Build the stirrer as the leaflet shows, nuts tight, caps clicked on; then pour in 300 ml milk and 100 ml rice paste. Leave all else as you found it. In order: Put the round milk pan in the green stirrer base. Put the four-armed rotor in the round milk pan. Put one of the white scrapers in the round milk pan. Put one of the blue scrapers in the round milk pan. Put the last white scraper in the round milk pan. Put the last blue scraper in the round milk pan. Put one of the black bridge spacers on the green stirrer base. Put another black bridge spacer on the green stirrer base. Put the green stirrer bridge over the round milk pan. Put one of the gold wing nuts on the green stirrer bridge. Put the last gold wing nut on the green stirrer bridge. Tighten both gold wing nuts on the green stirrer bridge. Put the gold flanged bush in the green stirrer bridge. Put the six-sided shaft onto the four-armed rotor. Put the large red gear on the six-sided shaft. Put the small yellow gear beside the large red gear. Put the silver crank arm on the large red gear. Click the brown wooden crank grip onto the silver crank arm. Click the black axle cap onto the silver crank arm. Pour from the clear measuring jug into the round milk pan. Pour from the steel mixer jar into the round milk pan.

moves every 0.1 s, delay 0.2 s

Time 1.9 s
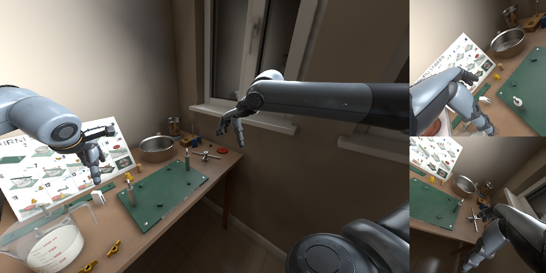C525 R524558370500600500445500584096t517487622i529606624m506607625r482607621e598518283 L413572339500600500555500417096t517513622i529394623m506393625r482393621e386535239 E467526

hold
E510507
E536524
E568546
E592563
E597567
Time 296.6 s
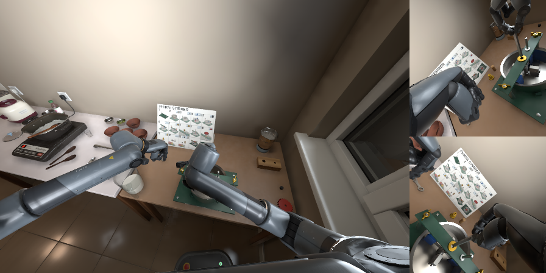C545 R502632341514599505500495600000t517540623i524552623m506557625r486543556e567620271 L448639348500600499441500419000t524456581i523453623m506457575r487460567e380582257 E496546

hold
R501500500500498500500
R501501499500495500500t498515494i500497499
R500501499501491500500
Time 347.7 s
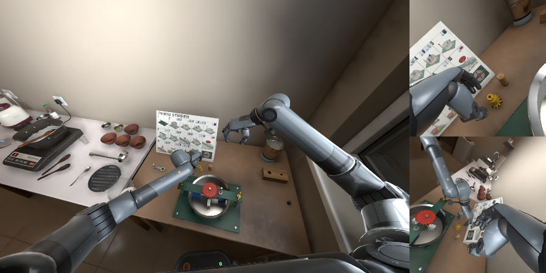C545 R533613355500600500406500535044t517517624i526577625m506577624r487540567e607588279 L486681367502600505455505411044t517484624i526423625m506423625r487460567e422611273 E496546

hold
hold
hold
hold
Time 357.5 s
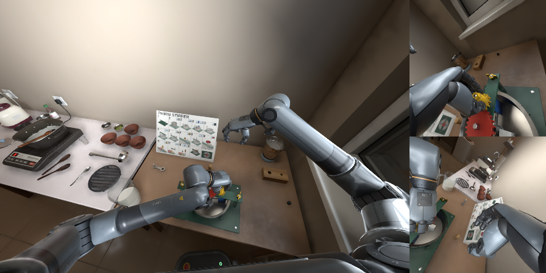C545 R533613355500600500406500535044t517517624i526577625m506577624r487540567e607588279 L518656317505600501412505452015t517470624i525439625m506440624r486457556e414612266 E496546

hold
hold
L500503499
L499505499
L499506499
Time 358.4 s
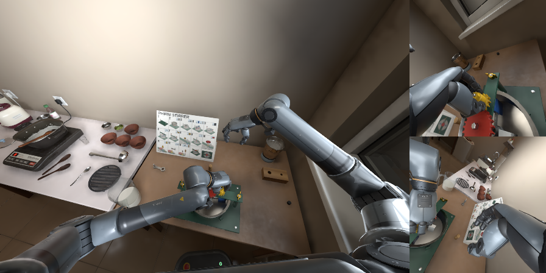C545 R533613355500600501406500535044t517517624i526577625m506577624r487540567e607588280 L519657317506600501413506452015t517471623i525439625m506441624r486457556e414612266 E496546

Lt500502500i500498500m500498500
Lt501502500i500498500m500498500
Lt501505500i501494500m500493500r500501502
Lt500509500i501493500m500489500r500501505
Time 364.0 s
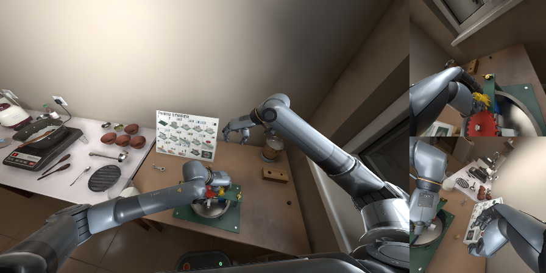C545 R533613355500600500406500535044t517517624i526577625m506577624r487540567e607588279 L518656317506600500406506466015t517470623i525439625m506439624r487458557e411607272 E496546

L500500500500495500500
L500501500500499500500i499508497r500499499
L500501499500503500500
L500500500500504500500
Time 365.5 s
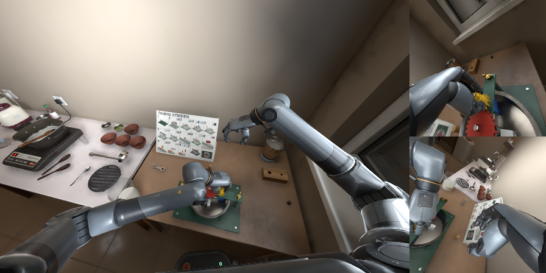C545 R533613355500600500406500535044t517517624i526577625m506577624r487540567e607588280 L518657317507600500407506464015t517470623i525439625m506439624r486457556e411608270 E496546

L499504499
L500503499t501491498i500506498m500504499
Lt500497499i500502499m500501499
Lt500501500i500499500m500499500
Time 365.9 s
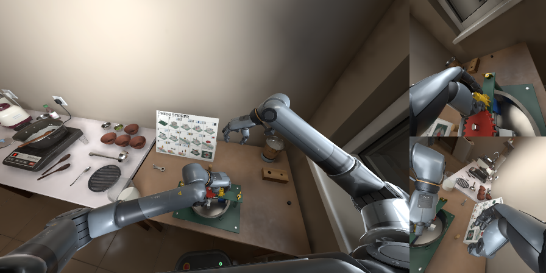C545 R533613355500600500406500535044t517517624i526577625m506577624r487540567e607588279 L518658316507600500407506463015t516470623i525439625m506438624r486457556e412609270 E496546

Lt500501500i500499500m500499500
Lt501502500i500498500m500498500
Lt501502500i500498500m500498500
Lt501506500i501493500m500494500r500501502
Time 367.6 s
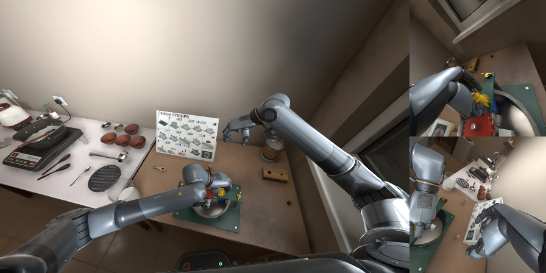C545 R533613355500600501406500535055t517501625i528594626m506552604r487540567e607588280 L518658316507600500407506463033t517478624i526429625m506428625r487459567e412609270 E496546

Rm500499488
Rm500499494
Ri500501500m500500496
Rt500507502i500499501
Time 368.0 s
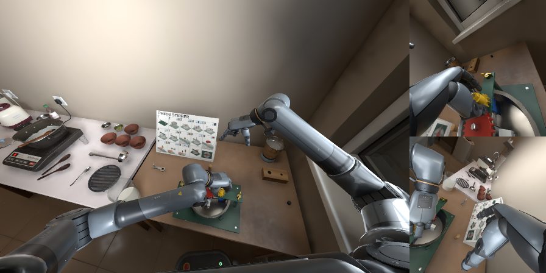C545 R533613355500600501406500535070t517488622i529605624m506544578r487540567e607588280 L518658316507600500407506463033t517478624i526429625m506428625r487459567e412609270 E496546

R502499500500502500500t500513502i499493501 L500494500
R505499500500505500500t500516499i499489501 L499487500
R511501499500511500500t500513496i499487499 L493476503500499501500
R516506499500515500500t500510490i499488495 L486466506t500502500i500498500m500499500
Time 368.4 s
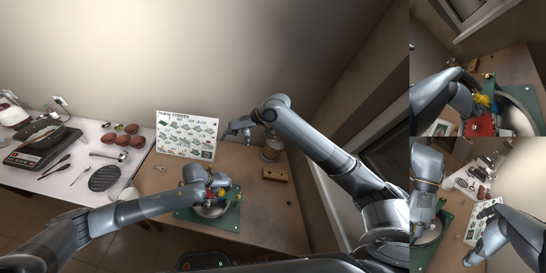C545 R534613355500600500408500538055t517500624i528598625m506544575r487540567e608588279 L518656316507600500407506463033t517478624i526429625m506428625r487459567e411608270 E496546

R516512499500518500500t500512486i499488488 L475464511500498501500t500506500i501494500m500495500
R513518499500519500500i499488485 L465466516500496502500m500495500
R507522498500520500500t501503494i500494491 L458469519499496503500
R502523498500520500500t500502497i500497495 L456472520499496502500i500499500
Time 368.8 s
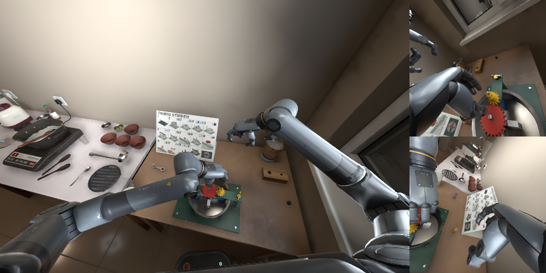C545 R539617355500600500418500558033t517513612i527582617m506544575r487540567e610589273 L510643320505600500409505460039t517481624i526425625m506426625r487459567e406604272 E496546

R497524497500519500500t500501499i500500501r500500499 L454476521500496502500
R492523497500519500500i500500499 L453479521500496502500
R489522497500520500500t500502500i500498499 L452482523500496502500
R486520497500520499500t501505499i500495497m500500497r500500498 L451486523499497502500
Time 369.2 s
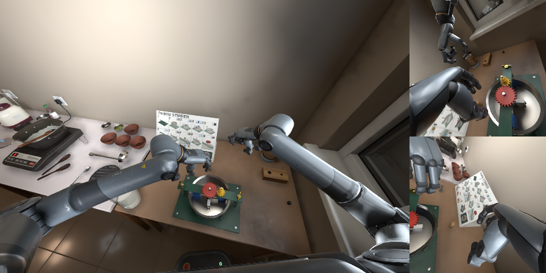C545 R539628354499600500442500581028t517516608i527577610m506544575r487540566e609596265 L488630330502600500411502454044t517484624i526423625m506423625r487459567e391590270 E496546

R483519497500519499500t501500500i500499500m500500499r500500501 L450490523
R482518497500519500500t500498500m500500501r500500501 L449494524500499501500
R481517497500520500500 L450499524
R480515497500520499500i500501500m500500501 L452503523
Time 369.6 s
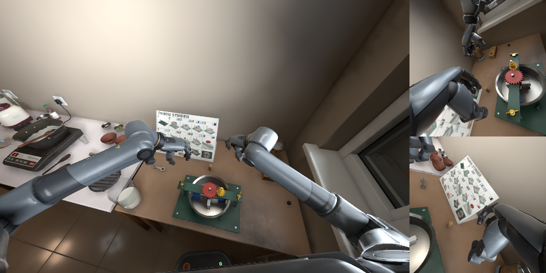C545 R533636352500600500468500595025t518518607i527575609m506544574r487540567e601606264 L466626340500600500413500451044t517484624i526423625m506423625r487459567e383580265 E496546

R479514498500519499500 L462505518
R479513498500519500500 L474505512
R479512497500519500500 L486504506
R480511497500518500500
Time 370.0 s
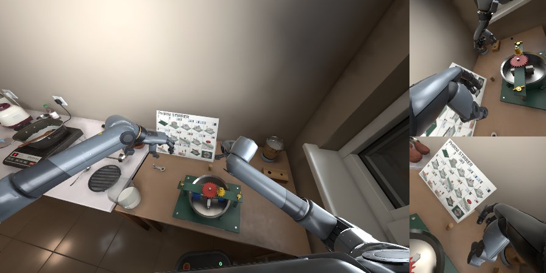C545 R525642351500600500493500600027t518516607i527576609m506544575r487540567e592612265 L450628347500600499413500451044t517484624i526423625m506423625r487459567e381577263 E496546

R484508498500514500500
R489505498500509499500
R494503499500505499500
hold
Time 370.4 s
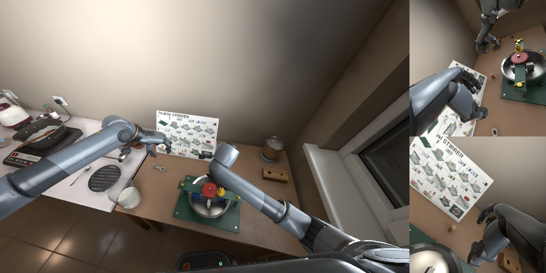C545 R517646350500600500517500599027t517516607i527576609m506544575r487540567e580618267 L448628348500600499413500451044t517484624i526423625m506423625r487459567e380577262 E496546

hold
hold
hold
hold
B503500506
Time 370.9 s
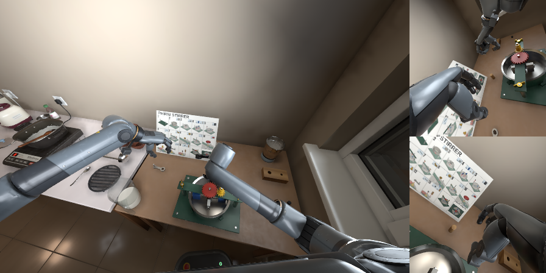C545 R516646350501600500520500598027t517516607i527576609m506544575r487540567e577618267 L448628348500600499413499451044t517484624i526423625m506423625r487459567e380577262 E496546

B508500518
R499500501 L499500501 B514500534
R498501502500499500500 B520501548
L497501502 B525501560
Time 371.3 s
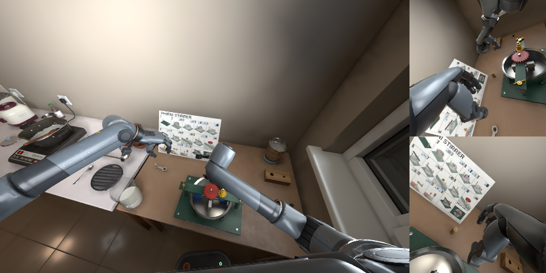C545 R516646350501600500520500598027t517516607i527576609m506544575r487540567e577618266 L448628348499600500413499451044t517484624i526423625m506423625r487459567e380577264 E496546

R498500501500500500500 L497501501 B528502567
R498500500 B530502571
B531502573
B530502571
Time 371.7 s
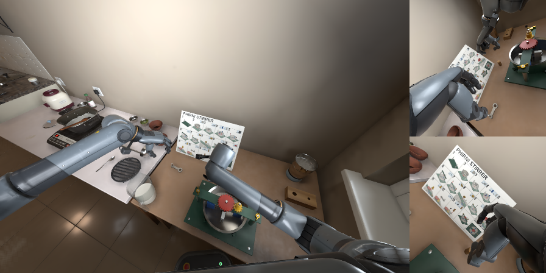C545 R516646350500600500519500598027t517516607i527576609m506544575r487540567e577618267 L448628348500600499413499451044t517484624i526423625m506423625r487459567e380577262 E496546

B528502566
B525502558
B520501546
R501499499 B514501532
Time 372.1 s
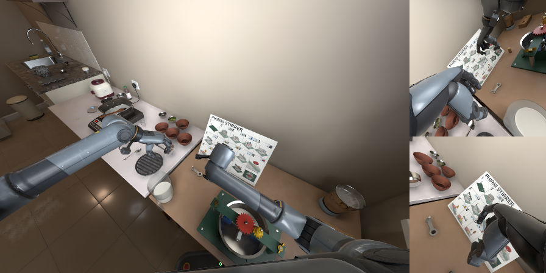C545 R516647350501600500519500598027t517516607i527576609m506544575r487540567e577618267 L448628348500600499413499451044t517484624i526423625m506423625r487459567e380577262 E496546

L502499498 B508501517
R503499498 L503499498
R503499498 L503499499
hold
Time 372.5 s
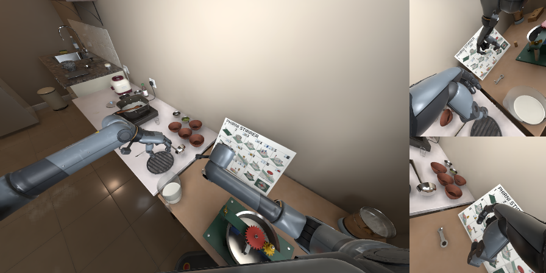C545 R516647350501600500519500598027t517516607i527576609m506544575r487540567e578618267 L448628348500600499413500451044t517484624i526423625m506423625r487459567e381577262 E496546

hold
hold
R498506500500502500500
R498513499500505500500
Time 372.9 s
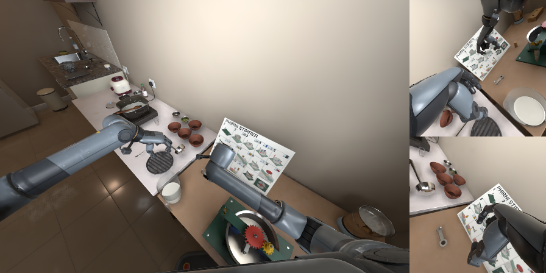C545 R516646350500600500519500598027t517516607i527576609m506544575r487540567e578618267 L448628348500600499413499451044t517484624i526423625m506423625r487459567e380577262 E496546

R496524499500510500500
R494534499500514500500
R492542499500517500500
R491547499500519500500e475506498
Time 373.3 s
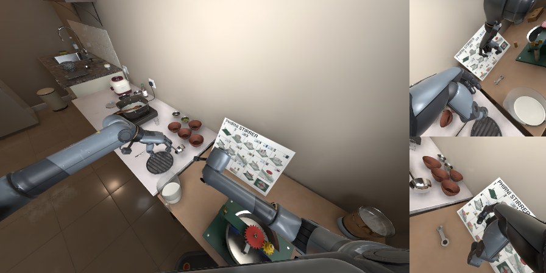C545 R515654350500600500530500595027t517516607i527576609m506544575r487540567e574620266 L448628348500600500413499451044t517484624i526423625m506423625r487459567e380577263 E496546

R492548499500519500500e474504501
R493547499500519500500e476501507
R494543499500518501500e480498511
R495539500500516501500e479498509
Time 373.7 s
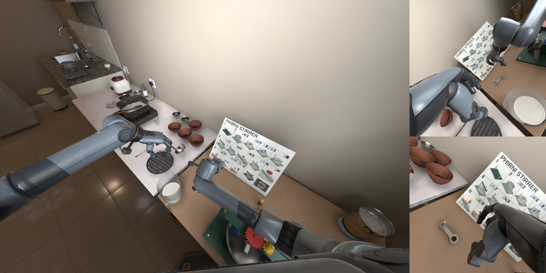C545 R511677349501600500558500582027t517516607i527576609m506544575r487540567e562622266 L448628348500600500413499451044t517484624i526423625m506423625r487459567e380577262 E496546

R497528500500511500500e482499505
R498517499500507500500
R500507499
hold
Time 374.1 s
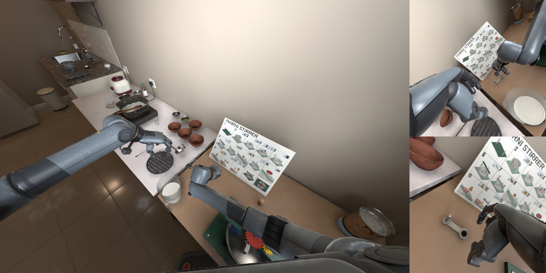C545 R510689349500600500571500571027t517516607i527576609m506544575r487540567e555622269 L448628348500600499413499451044t517484624i526423625m506423625r487459567e380577262 E496546

hold
R500500500
hold
hold
hold
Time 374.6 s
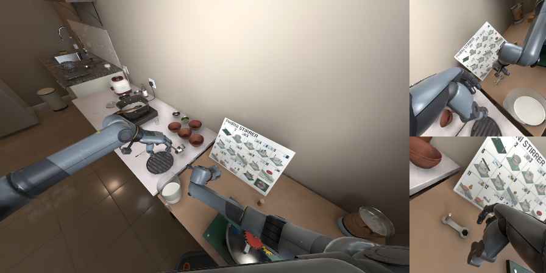C545 R509690349500600500572500569027t517516607i527576609m506544575r487540567e553622269 L448628348500600499413499451044t517484624i526423625m506423625r487459567e380577262 E496546

hold
R497506505
R494512510
R493519510501499500500
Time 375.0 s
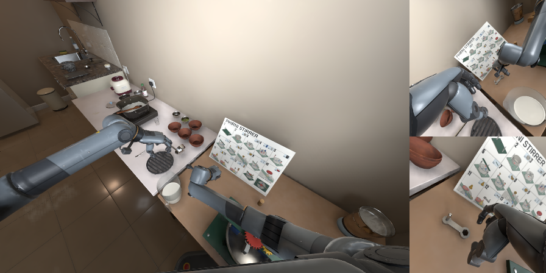C545 R509691350500600500572500569027t517516607i527576609m506544575r487540567e552621270 L448628348500600500413499451044t517484624i526423625m506423625r487459567e380577263 E496546

R494523507
R498520503
R500514500500500500500
hold
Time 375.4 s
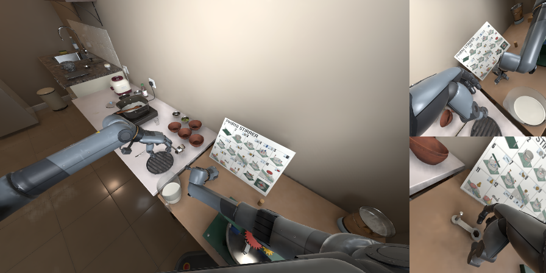C545 R507700353500600500571500570027t517516607i527576609m506544575r487540567e547619273 L448628348500600499413499451044t517484624i526423625m506423625r487459567e380577262 E496546

R500502500
Rt500503500i500497500
Rt500505500i500495500
hold
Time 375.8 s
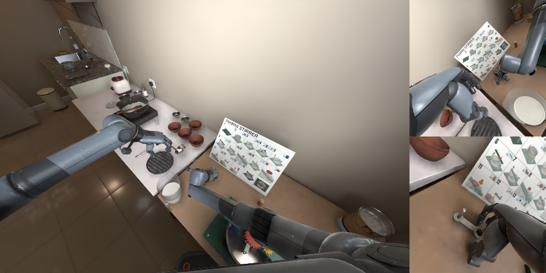C545 R507701353500600501571499570027t517517607i527575608m506544575r487540567e545619274 L448628348500600500413499451044t517484624i526423625m506423625r487459567e380577263 E496546

Rt500504500i500496500
Ri500496501
Ri500496501
Rt500502501i500496501
